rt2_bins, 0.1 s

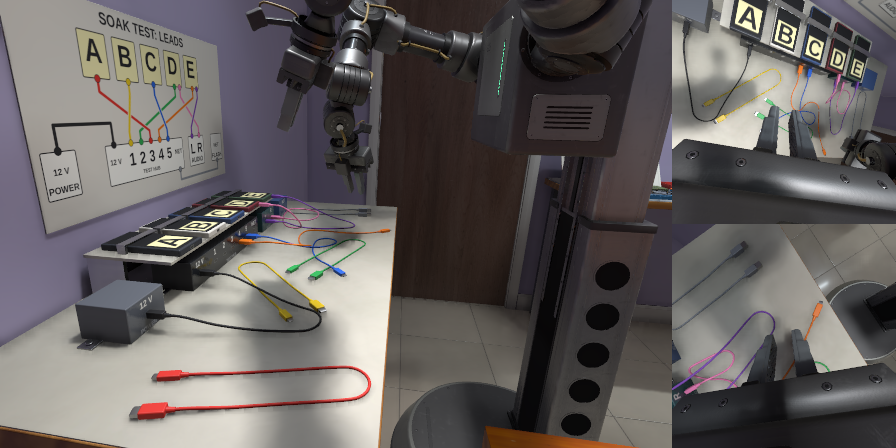R 419 -110 125, -16 -47 -87, -94 33 0, 21. L 502 236 304, 39 -28 -87, 0 -95 31, 14. Base. Camera 314 873 321, 15 -95 -29, -99 -16 2

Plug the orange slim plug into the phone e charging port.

0 119 127 122 128 128 106 207 128 128 128 128 128 128 223 128 128 128
